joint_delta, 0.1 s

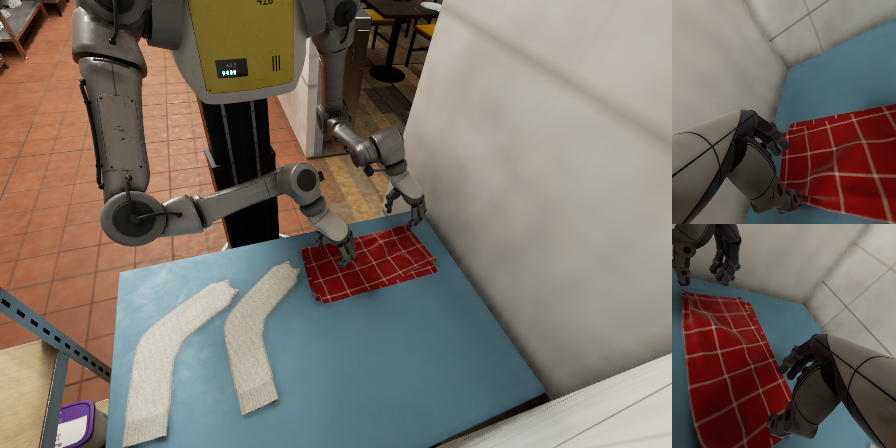R joints 43 22 -88 112 6 -76 75, 445 83 944, -1 -1 -100, 86 51 -1, 59, tips 12 13 134, 25 88 135, 7 89 136, -11 89 131. L joints -15 12 -12 127 -13 -80 35, 420 329 947, -1 0 -100, -91 -40 1, 60, tips 12 -13 134, 25 -89 136, 7 -89 136, -11 -89 132. Torso joints 930. Base. Camera 872 -219 1642, -54 38 -75, 48 87 10

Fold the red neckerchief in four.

R522517499502521548464499t500500500i501500500m500499500r500500500 L504499484505472483537499t500501500i500500500m500500500r500500500 B500500500
